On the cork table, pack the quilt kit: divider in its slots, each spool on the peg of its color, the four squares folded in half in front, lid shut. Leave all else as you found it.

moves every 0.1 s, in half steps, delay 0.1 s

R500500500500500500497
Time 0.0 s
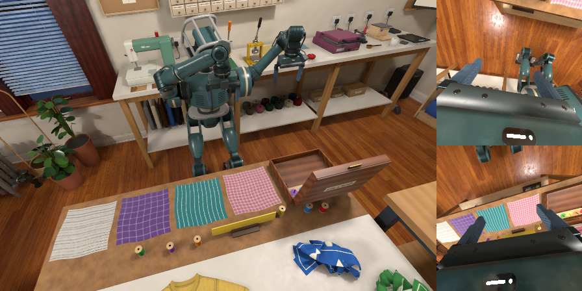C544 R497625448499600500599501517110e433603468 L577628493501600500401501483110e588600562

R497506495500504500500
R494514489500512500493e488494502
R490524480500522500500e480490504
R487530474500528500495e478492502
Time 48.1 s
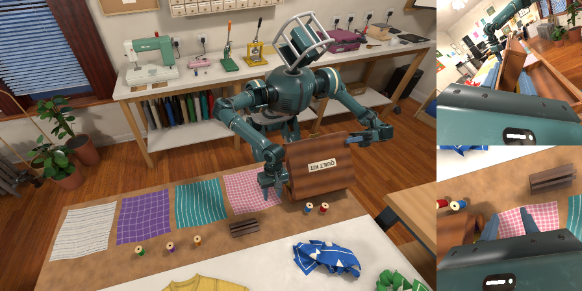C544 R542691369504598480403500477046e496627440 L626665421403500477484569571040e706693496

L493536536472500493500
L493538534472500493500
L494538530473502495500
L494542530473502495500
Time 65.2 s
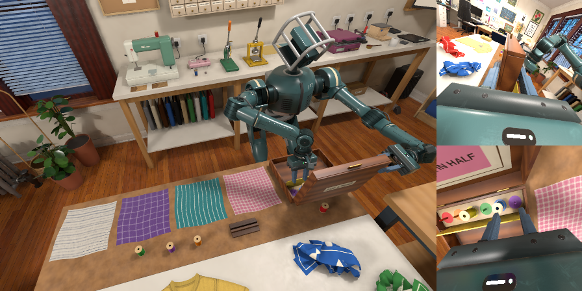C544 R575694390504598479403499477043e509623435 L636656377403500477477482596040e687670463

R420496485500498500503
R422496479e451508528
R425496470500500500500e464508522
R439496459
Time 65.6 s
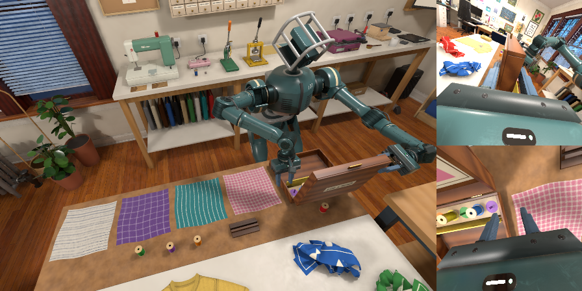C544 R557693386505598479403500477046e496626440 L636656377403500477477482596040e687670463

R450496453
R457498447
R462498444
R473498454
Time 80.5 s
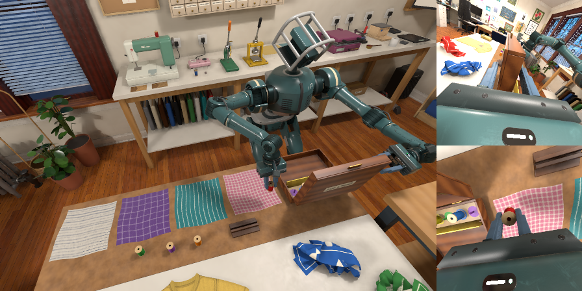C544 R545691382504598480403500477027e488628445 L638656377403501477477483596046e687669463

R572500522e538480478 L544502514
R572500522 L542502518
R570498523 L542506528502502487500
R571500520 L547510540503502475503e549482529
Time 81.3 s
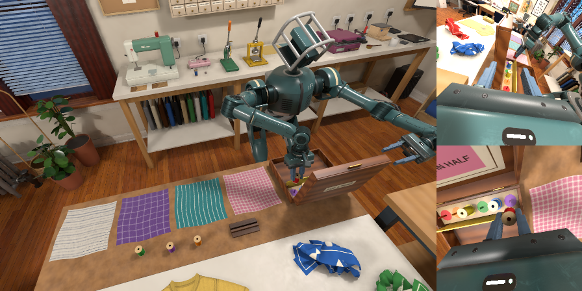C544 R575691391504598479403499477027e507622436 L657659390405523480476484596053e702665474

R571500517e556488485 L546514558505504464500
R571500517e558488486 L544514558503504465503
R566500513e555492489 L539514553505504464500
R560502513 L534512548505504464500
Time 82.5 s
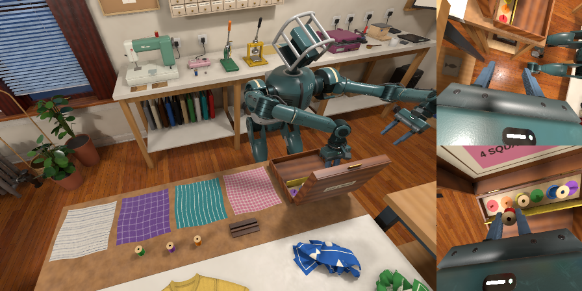C544 R616692400505598479403500477027e542621430 L680667424451586491474495596059e719652495

R544506504 L525508542506504468500e508484521
R533510500 L524508538504502471500
R520512496 L522506536504502471500
R513512493 L520504537504504471500e505482515
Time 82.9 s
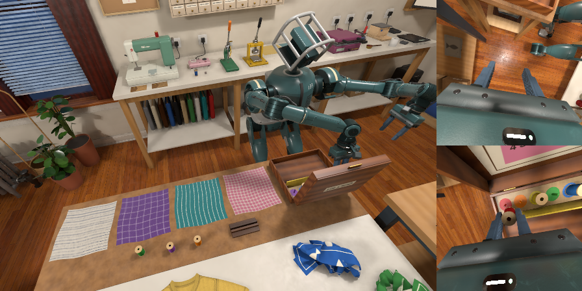C544 R625693401504598479403500477027e551623430 L685669433473596496475497597059e721649499

R508516490 L517506535505504473500e505480517
R506516491 L516506531503502475500e506480521
R507512493 L515504526502502479500e503480514
R505508495 L512502518503502485500e502486510
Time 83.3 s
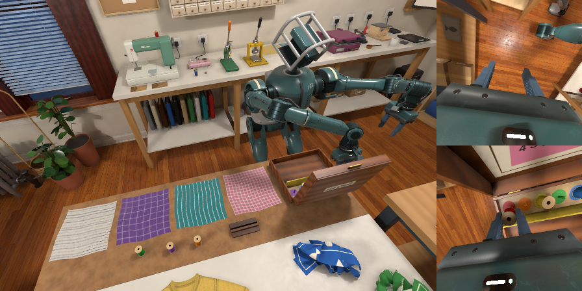C544 R627696399505598479403500477027e554626430 L689671441493600499476499597059e722645503

R502504498 L506502509503500493500
L501500504
hold
hold
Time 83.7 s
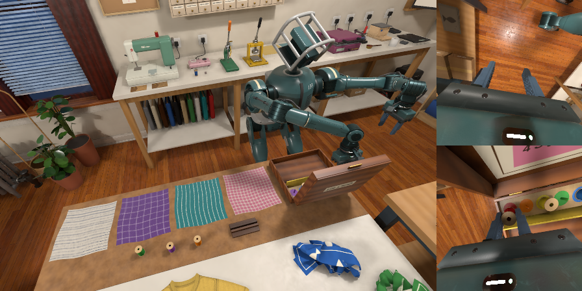C544 R628698399505598479403500477027e555626430 L690671443500600500477500597059e722643505

R500502500
R500504500
R500508500
R500510500
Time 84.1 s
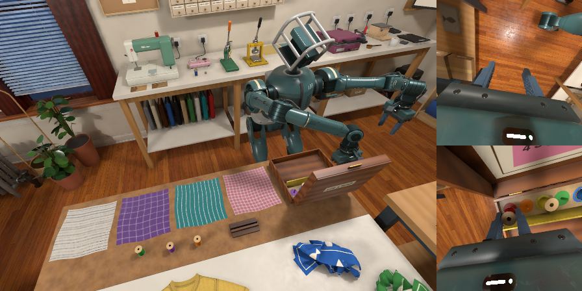C544 R628698399505598479403500477027e555627430 L690671443500600500477500597059e722643505

R500512500
R500512500
R500512500
R500514500
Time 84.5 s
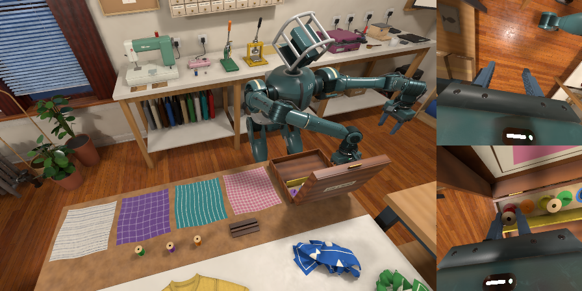C544 R628701399505598479403500477027e555628429 L690671443500600500477500597059e722643505

R500518500
R500518500
R500514500
R500508500
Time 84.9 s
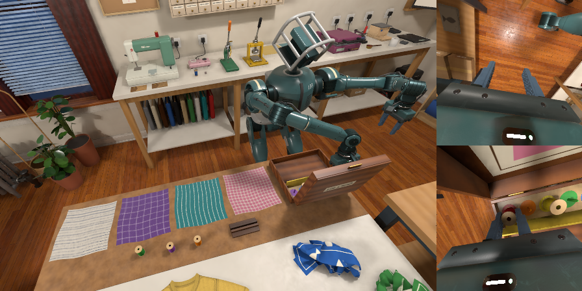C544 R628704399505598479403500477027e556630429 L690671443500600500477500597059e722643505

R500504500
hold
hold
hold
R502500500500500500514
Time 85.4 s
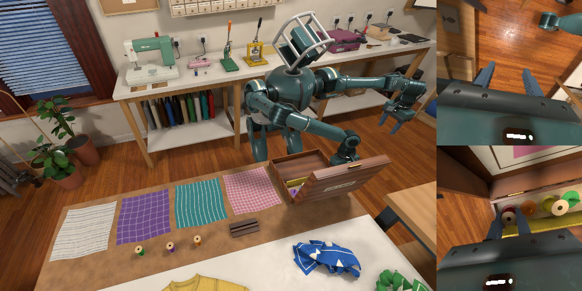C544 R628705399505598479403500477027e556630429 L690671443500600500477500597059e722643505

R502500500500500500508
R500500500
hold
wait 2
R498490502
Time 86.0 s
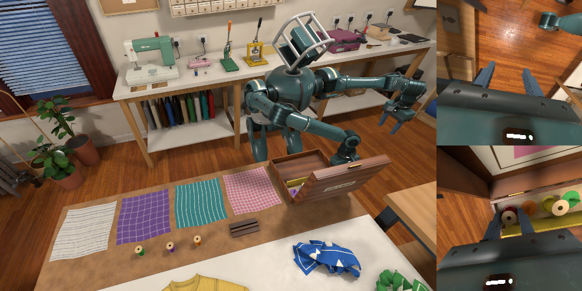C544 R628705399505598479403500477035e556630429 L690671443500600500477500597059e722643505

R497478507
R498464511
R492458512
R473460507498502500500
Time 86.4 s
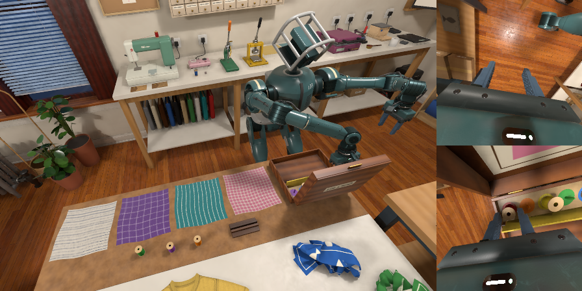C544 R628701400505598479403500477035e555628429 L690671443500600500477500597059e722643505

R449464502496506501503
R425476493494508501500e436464505
R409490483492510502500
R402494481492510502500
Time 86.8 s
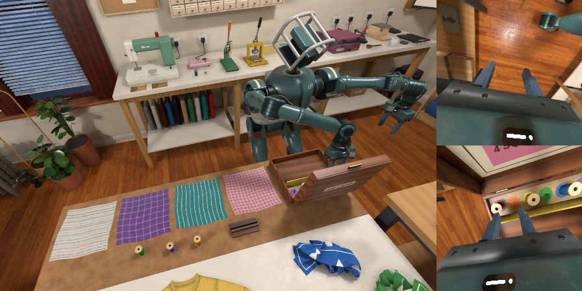C544 R617693400504597476402499481038e545620430 L690671443500600500477500597059e722643505

R400494481492510502503
R400494481490512502500
R400494481490512502500
R402494481492510502500e423490525
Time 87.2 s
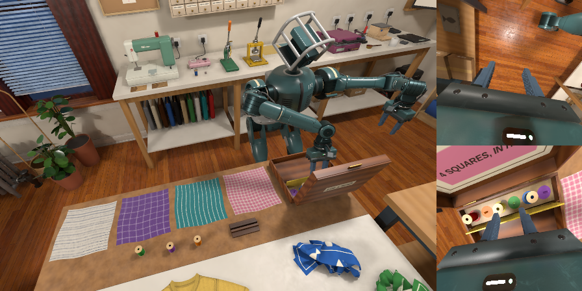C544 R596692396501595469401497489041e526617432 L690671443500600500477500597059e722643505

R403494483492510502503
R403494483490510502500
R402492479490512502500
R400494477492512502500e418530529
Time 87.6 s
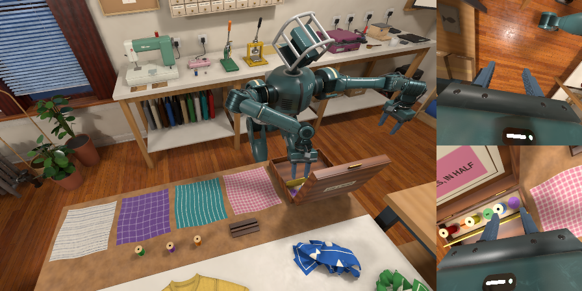C544 R574691392498593463400496497044e509616438 L690671443500600500477500597059e722643505

R404496476492510502500e420544528
R403500472490512502500e429540533
R402498469490512502500e435544533
R404498466490512502500e442542534
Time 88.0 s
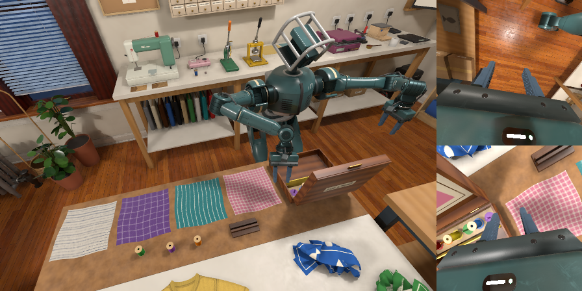C544 R553690386494590457400496506044e491624445 L690671443500600500477500597059e722643505

R403502464490512502500e452532534
R407502463488512502500e462528532
R407500462488512502500e465536529
R406502460490512502500
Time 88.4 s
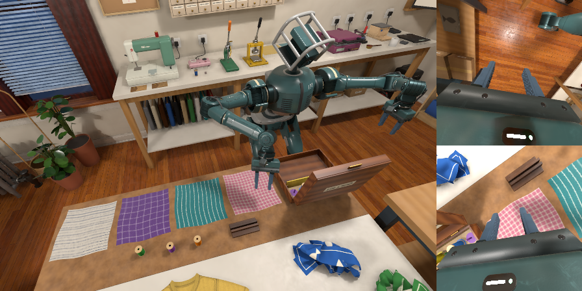C544 R532690378489586451401496515044e480632452 L690671443500600500477500597059e722643505

R406502460490512502500
R407502462490512500500
R409502461490512500500
R410502459488512502500
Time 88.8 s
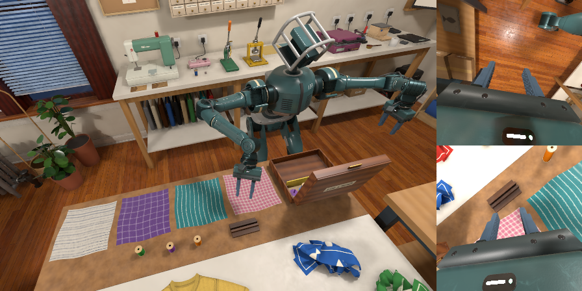C544 R511690369484582446403497524044e474638458 L690671443500600500477500597059e722643505

R412504458488512502500
R421508461492510502500
R431510461494508501500e505498493
R439512459494506501500
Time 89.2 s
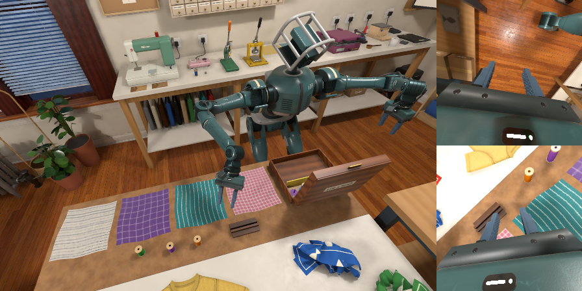C544 R492691360478578441405498532044e472641460 L690671443500600500477500597059e722643505

R445512460494504501500
R447516462496504501500
R449516461496504501500
R449514459496504501500
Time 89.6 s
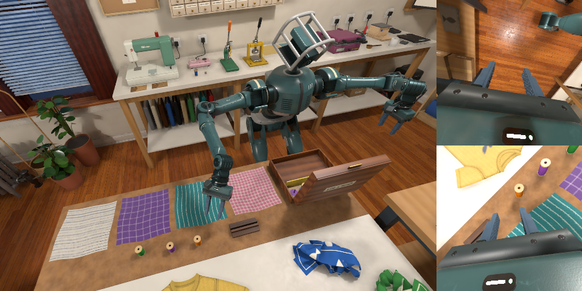C544 R479694351476576440407499536044e475641456 L690671443500600500477500597059e722643505

R451514461
R461512467498502500500
R473508477498502500500
R485504489498502500500
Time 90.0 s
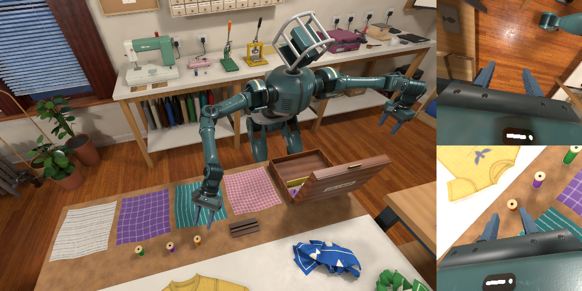C544 R469697343474575439408499538044e479643450 L690671443500600500477500597059e722643505

hold
hold
hold
R500506498
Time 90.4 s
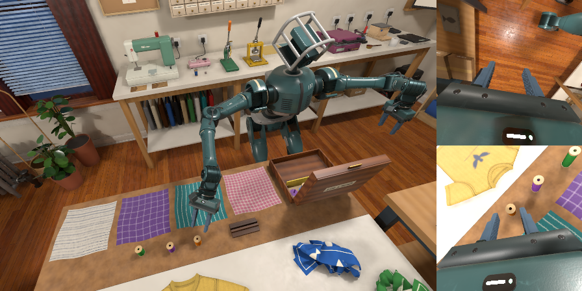C544 R467698341474574439408499539044e480644449 L690671443500600500477500597059e722643505

R497512495
R496520491
R493524487
R493526487
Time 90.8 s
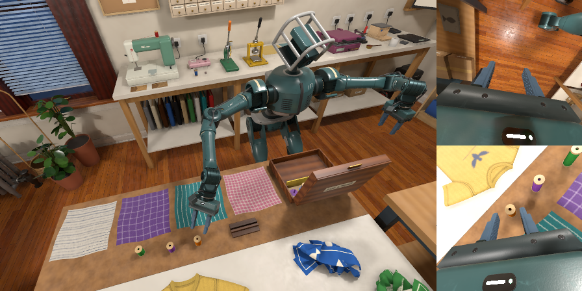C544 R467700340474574439408499539044e482645447 L690671443500600500477500597059e722643505

R493526487500500500497
R495526487
R493526487
R493526487
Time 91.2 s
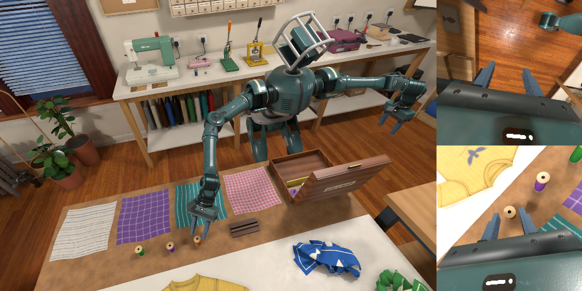C544 R465706337474574439408500539041e485648444 L690671443500600500477500597059e722643505

R493526487
R494520489498498500500
R496514493
R497506496500500500500
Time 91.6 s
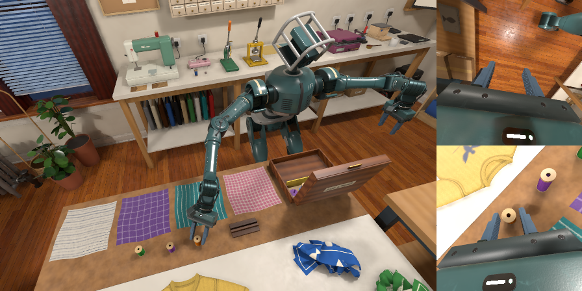C544 R464712334474574438408500538041e489652440 L690671443500600500477500597059e722643505

hold
R500500500
hold
R500500500500500500496
hold
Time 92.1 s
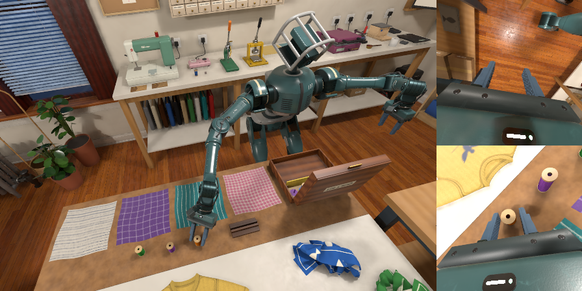C544 R464712334474574438408500538041e490653440 L690671443500600500477500597059e722643505

R500500500500500500496
R500500500500500500496
R500500500500500500496
R500500500500500500496
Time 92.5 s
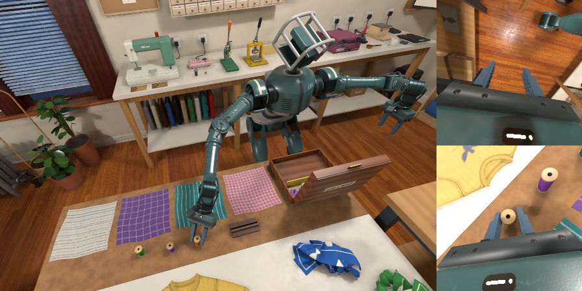C544 R464712334474574438408500538033e490653440 L690671443500600500477500597059e722643505

R500500500500500500496
R500500500500500500496
R500500500500500500496
hold
R500500500500500500496
hold
R500500500500500500505
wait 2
R500488502
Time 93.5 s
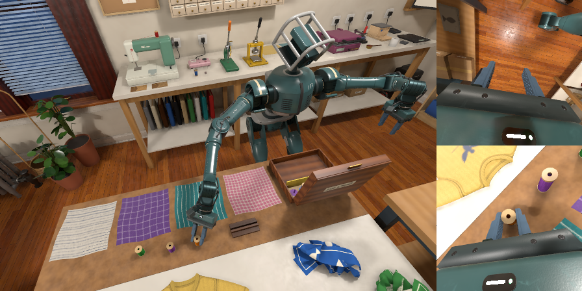C544 R464712334474574438408500538027e490653440 L690671443500600500477500597059e722643505

R503476505
R504462509
R509452513e481462516
R531454520500496500500e471460528
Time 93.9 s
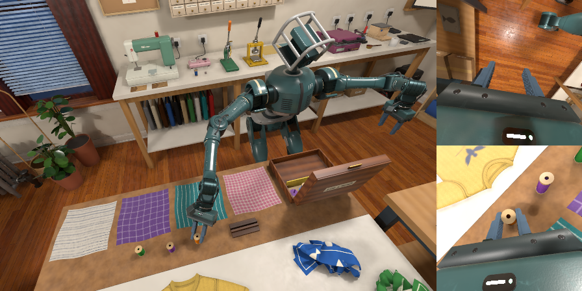C544 R464708335474574438408500538027e487650442 L690671443500600500477500597059e722643505

R551460531500492500500
R571470537500488500500
R582482543502486500500
R591488545502486500500
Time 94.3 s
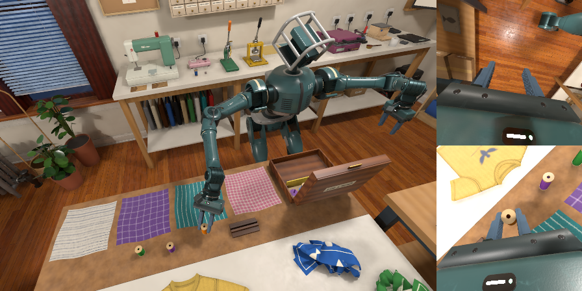C544 R474699341477574437406499533027e480643449 L690671443500600500477500597059e722643505

R591488545500484498500
R593486545500484498500
R590486543500486500500
R591486545500486500500
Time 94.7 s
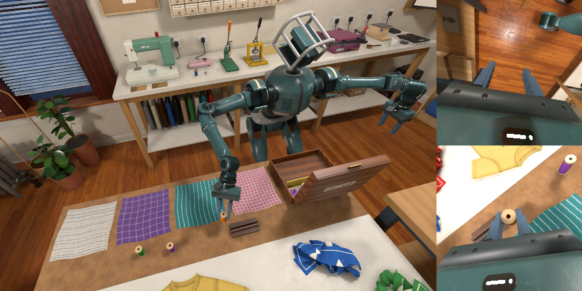C544 R494696351485574434403500522027e475642456 L690671443500600500477500597059e722643505

R591488545502484500500
R591486545502484500500
R588486544500484500500
R590488543500484500500
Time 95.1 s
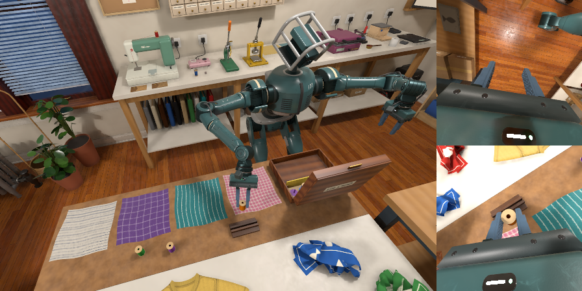C544 R514693362492574433401499511027e473642458 L690671443500600500477500597059e722643505

R590490541502486500500
R594492540502486500500e520480478
R593494537500486500500
R595494536500488500500
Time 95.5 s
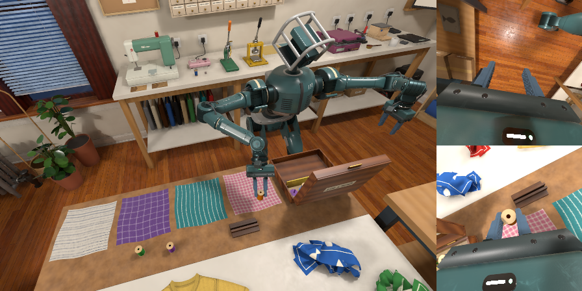C544 R533690371499574433400500500027e476639455 L690671443500600500477500597059e722643505

R596496534500492500500
R596498532500492500500
R596500530502492500500e552478455
R595500528502492500500e558474456
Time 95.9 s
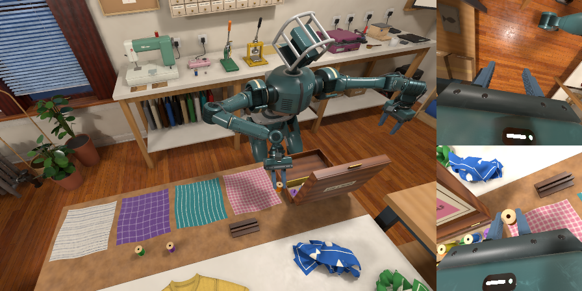C544 R555689379504574433400499493027e484636446 L690671443500600500477500597059e722643505

R597500528500492498500e567478456
R599500527500490498500
R597500528500490500500
R595502528500492500500
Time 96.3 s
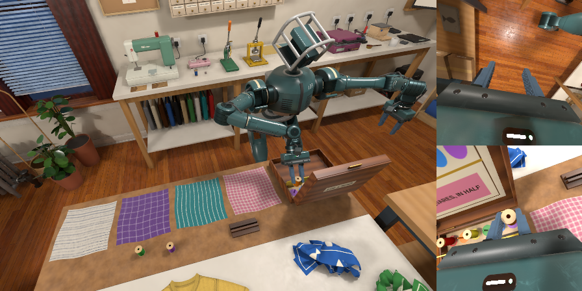C544 R576689385509574434401500486027e499631437 L690671443500600500477500597059e722643505

R598500529500492500500e583488467
R598500529500492500500e586488473
R597500528500492500500e585494477
R586504522500494500500e576502483
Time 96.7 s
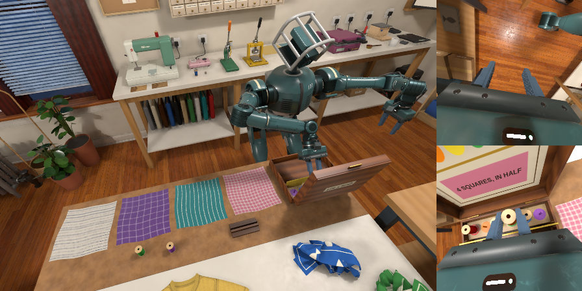C544 R597689392513574434402499481027e517629429 L690671443500600500477500597059e722643505

R574506514500494498500e567504489
R560514506e558506493
R549518500
R528522498500500500500
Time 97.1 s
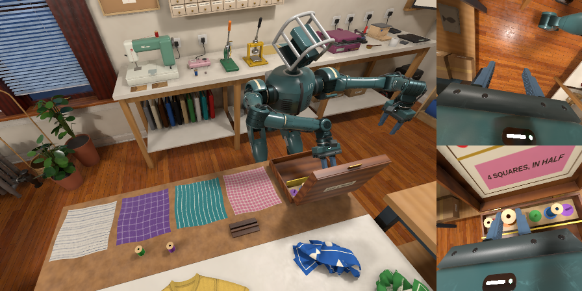C544 R614691395515574435403500477027e533630427 L690671443500600500477500597059e722643505

R510524498
R502520498
R500514500
R500508500
